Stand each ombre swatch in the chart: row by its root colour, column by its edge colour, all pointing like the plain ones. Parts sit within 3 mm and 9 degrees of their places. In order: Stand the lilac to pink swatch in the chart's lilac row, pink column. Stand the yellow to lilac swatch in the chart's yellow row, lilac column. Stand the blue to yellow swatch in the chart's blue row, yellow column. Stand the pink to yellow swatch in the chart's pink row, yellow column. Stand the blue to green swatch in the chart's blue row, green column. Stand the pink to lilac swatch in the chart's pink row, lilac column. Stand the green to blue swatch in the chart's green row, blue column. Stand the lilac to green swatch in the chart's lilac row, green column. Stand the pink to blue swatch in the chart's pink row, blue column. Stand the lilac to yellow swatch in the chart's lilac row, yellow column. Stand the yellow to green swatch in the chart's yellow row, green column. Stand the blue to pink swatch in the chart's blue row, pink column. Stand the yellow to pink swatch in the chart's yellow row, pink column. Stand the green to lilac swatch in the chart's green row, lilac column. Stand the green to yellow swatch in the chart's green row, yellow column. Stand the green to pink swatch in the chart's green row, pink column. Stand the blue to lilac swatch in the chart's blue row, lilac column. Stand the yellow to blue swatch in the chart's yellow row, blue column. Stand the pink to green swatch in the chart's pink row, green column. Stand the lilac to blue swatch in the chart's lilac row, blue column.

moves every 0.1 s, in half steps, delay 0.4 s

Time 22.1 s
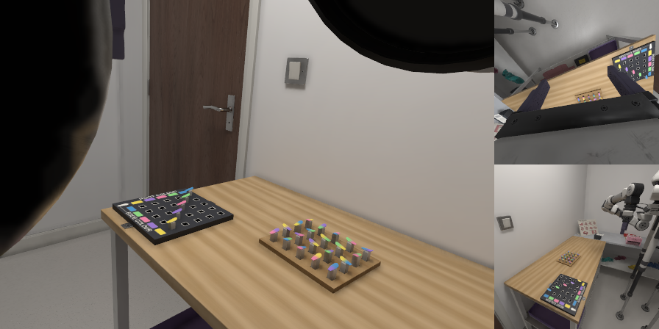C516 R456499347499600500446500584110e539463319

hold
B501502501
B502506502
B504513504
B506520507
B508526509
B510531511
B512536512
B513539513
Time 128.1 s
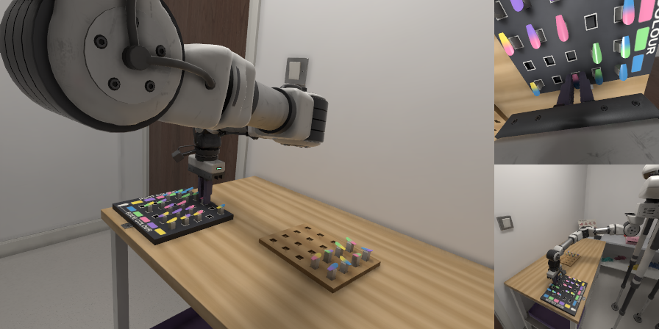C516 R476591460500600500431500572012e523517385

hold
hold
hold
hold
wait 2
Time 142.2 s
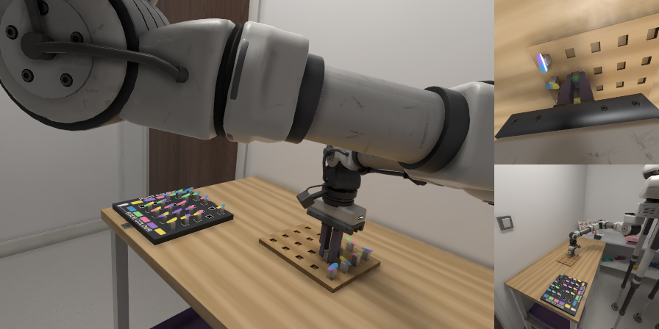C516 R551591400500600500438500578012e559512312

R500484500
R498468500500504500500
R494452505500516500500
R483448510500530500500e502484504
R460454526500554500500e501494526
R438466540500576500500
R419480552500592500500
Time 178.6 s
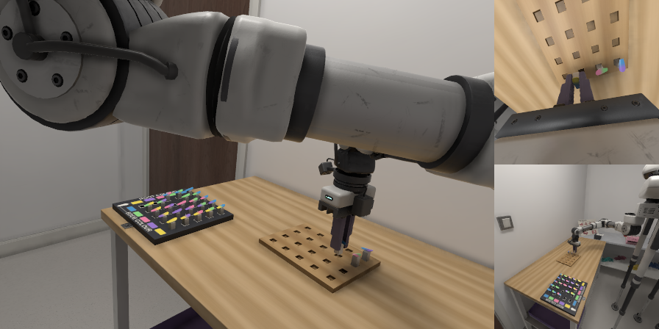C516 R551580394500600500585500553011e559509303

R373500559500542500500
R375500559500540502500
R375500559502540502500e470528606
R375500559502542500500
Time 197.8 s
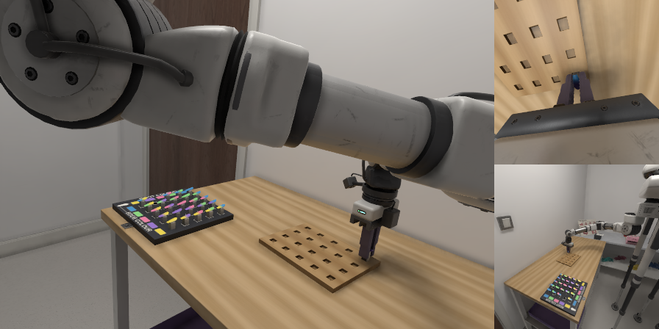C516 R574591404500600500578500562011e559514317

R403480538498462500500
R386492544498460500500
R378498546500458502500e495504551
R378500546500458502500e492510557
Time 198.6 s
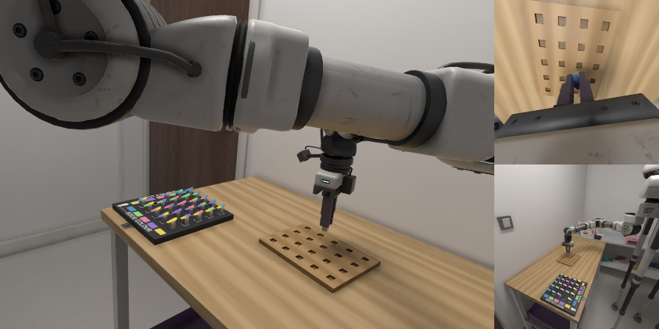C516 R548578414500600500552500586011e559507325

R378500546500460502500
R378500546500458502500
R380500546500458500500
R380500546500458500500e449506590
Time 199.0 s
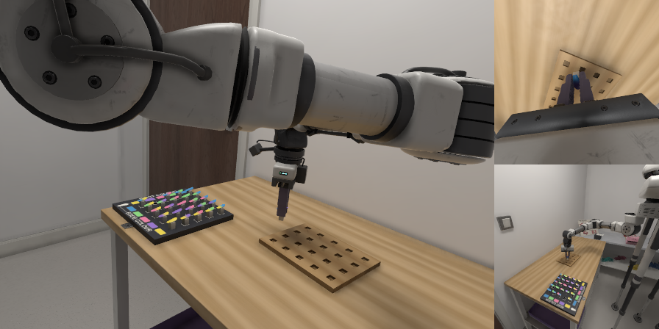C516 R524578423500600500524500597011e556508339

R378500546500460500500e441512588
R378500546500460500500e434506587
R378498546500458500500e426502586
R378500546502458500500
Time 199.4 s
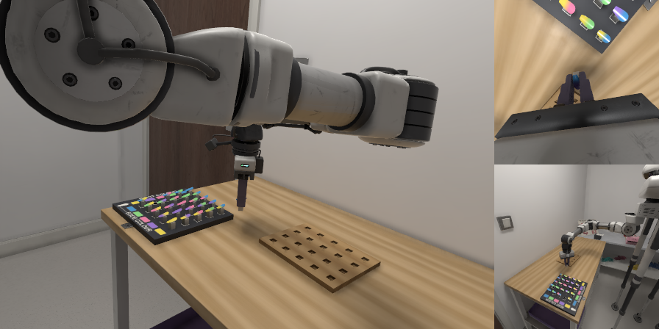C516 R499578433500600500495500600011e548508358

R378500546502458502500
R382500546500460502500
R396502541500462500500
R413506535502464500500
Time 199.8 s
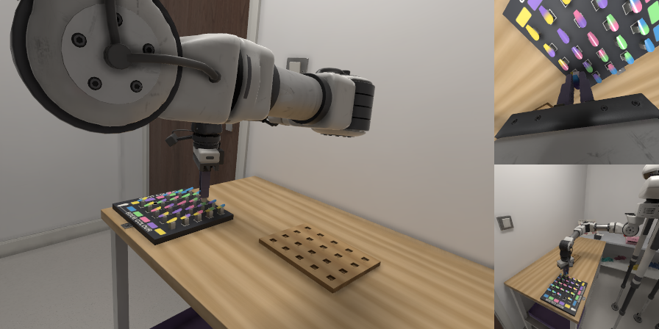C516 R474578442500600499467501594011e535509376

R442516524502474500500
R465526514500484500500
R486534505500492500500
R496532502
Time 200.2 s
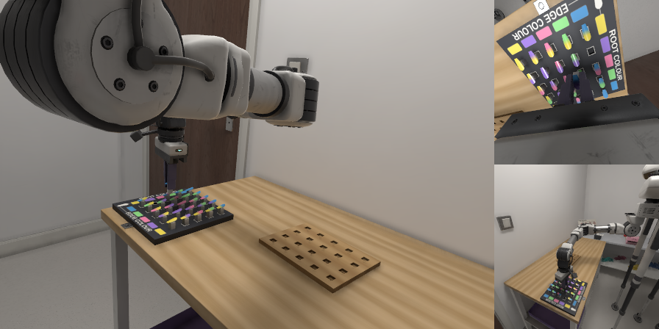C516 R450578451500600499442501581011e517509390

R502520500
hold
R500500500
hold
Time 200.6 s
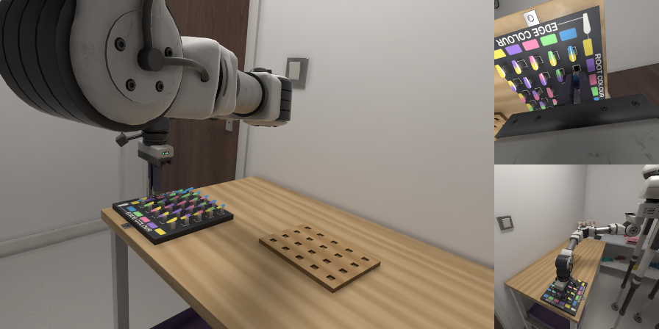C516 R442583454500600499431501572011e509511395

hold
R500508500
R500516500
R500522500
R500518500
R500518500
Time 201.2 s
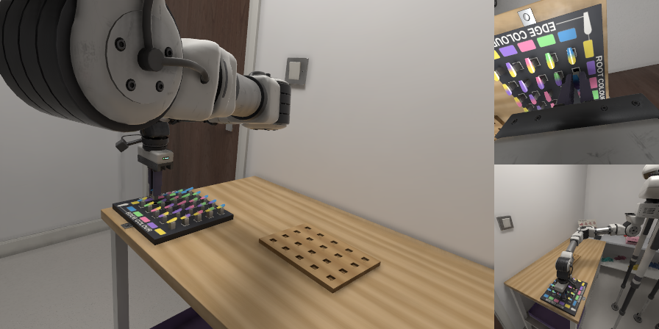C516 R442585454500600500431500572011e509513395

R500516500
R500512500
hold
hold
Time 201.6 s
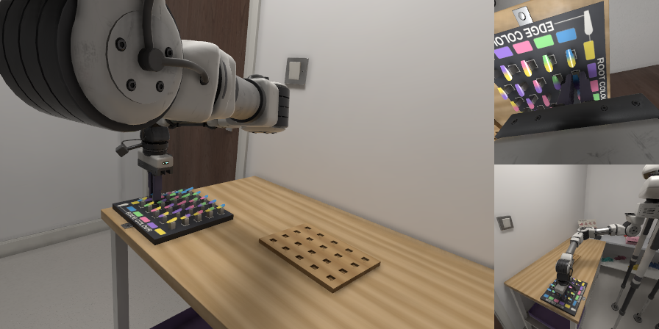C516 R442589454500600500431500572011e508514394

R500500500500500500510
hold
hold
hold
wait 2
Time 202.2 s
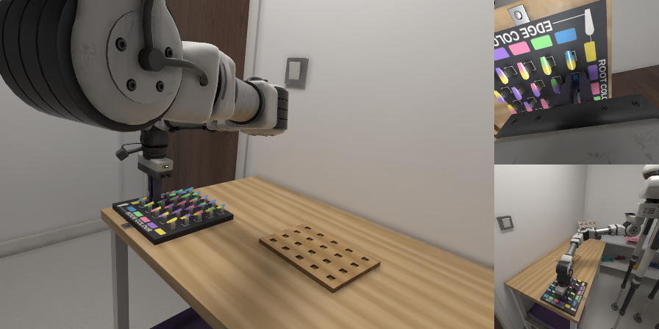C516 R442591454500600500431500572011e508515394

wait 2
R500482500
R500458500
R501428494
R504408481500500500538
R508396457
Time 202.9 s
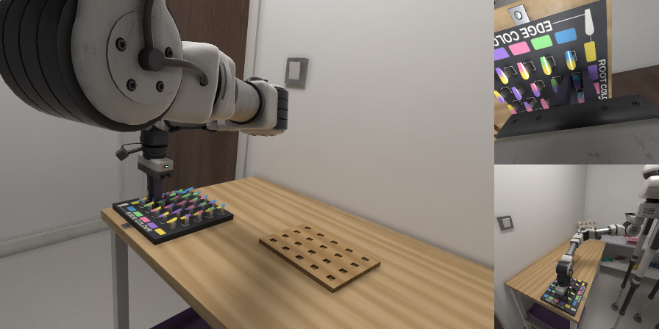C516 R442591454500600500431500572021e508515394

R512396437e548454477
R517412426
R515434430
R510464455
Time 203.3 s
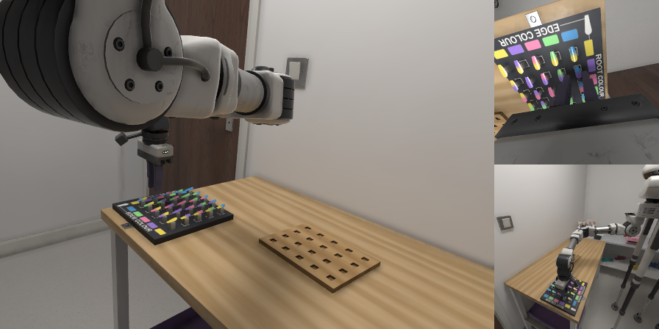C516 R442579453500600500431500572021e511509394

R502486482
hold
R500502500
hold
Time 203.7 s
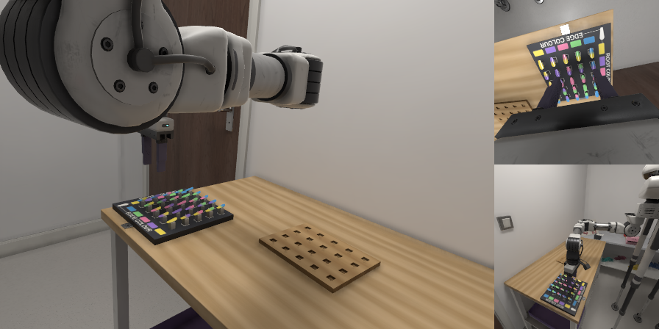C516 R445560439500600501431500572059e520500389

hold
hold
hold
hold
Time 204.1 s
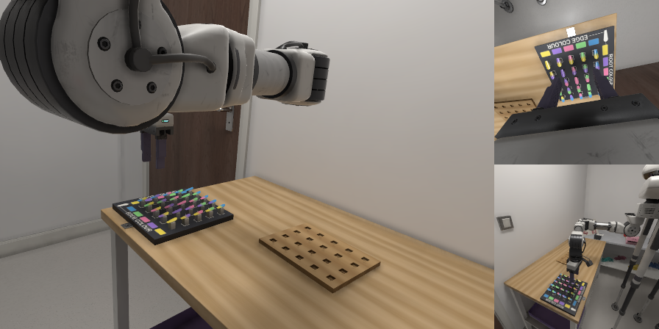C516 R445559437500600500431500572059e522499388

hold
hold
hold
hold
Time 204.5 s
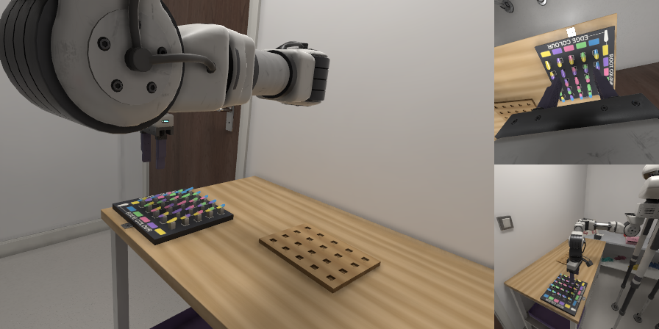C516 R445559437500600500431500572059e522500388

hold
hold
hold
hold
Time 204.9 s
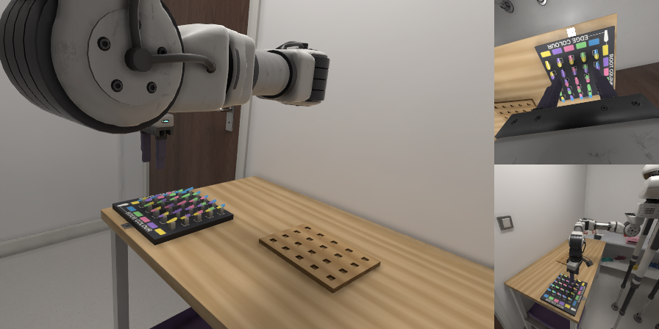C516 R445559437500600500431500572059e522500388

done
